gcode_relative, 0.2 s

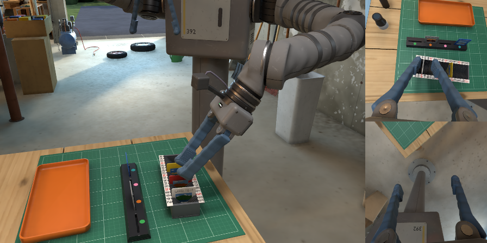R 327 -94 305, 0 0 -100, 14 -99 0, 124. L 718 143 104, 28 -54 -80, -89 -46 0, 27. Camera 1214 316 436, -86 -31 -41, -34 94 0

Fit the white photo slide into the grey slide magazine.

T2 G91 G1 X-22.2 Y2.5 Z27.8 A0.0 B-0.1 C0.1 S67.1
